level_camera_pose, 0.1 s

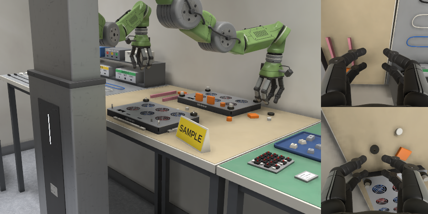R 422 323 1328, -4 100 6, -85 0 -53, 30, tips 19 -23 147, 18 23 147, -18 23 147, -18 -23 147. L -90 248 1664, 0 100 0, -66 0 75, 35, tips 19 25 147, 18 -25 146, -18 -25 147, -18 25 147. Base. Camera 382, 0 26 97, 100 -1 0
R606581582496600506415500447030t500500500i500500500m500500500r500500500 L478562666500600500434500575035t500500500i500500500m500500500r500500500 B500500500

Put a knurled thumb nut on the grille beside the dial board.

R606583582496600506415500447031t500499500 Lt500501500
